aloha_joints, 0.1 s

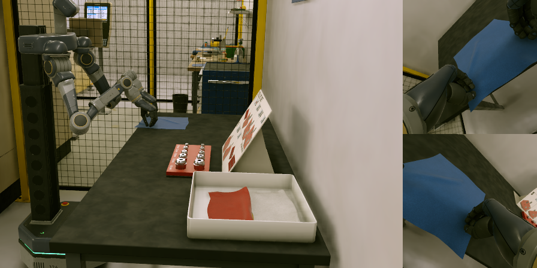R joints 36 36 -64 107 14 -89 34, 501 -121 15, 1 0 -100, 100 5 1, 3, tips 15 38 124, 21 56 125, 4 56 125, -13 57 121, -27 59 110. L joints 31 34 -66 111 10 -92 38, 473 80 15, 2 0 -100, -100 9 -2, 5, tips 16 -37 124, 21 -56 125, 3 -58 125, -12 -57 122, -27 -59 109. Torso joints 538. Base. Camera 816 -2194 554, -2 96 -27, 100 3 2
[0.538, 0.588, -1.146, 1.937, 0.170, -1.604, 0.670, 0.05, 0.016, -0.037, 0.124, 0.021, -0.056, 0.125, 0.003, -0.058, 0.125, -0.012, -0.057, 0.122, -0.027, -0.059, 0.109, 0.621, 0.634, -1.109, 1.873, 0.244, -1.556, 0.599, 0.03, 0.015, 0.038, 0.124, 0.021, 0.056, 0.125, 0.004, 0.056, 0.125, -0.013, 0.057, 0.121, -0.027, 0.059, 0.110, 0.538, 0.000, 0.000, 0.000]

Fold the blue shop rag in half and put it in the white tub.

[0.547, 0.573, -1.156, 1.955, 0.163, -1.618, 0.668, 0.04, 0.016, -0.037, 0.124, 0.021, -0.056, 0.125, 0.004, -0.054, 0.124, -0.012, -0.057, 0.122, -0.027, -0.058, 0.109, 0.623, 0.629, -1.114, 1.880, 0.240, -1.561, 0.601, 0.04, 0.015, 0.038, 0.125, 0.021, 0.056, 0.125, 0.004, 0.056, 0.125, -0.013, 0.057, 0.121, -0.027, 0.059, 0.110, 0.538, 0.000, 0.000, 0.000]
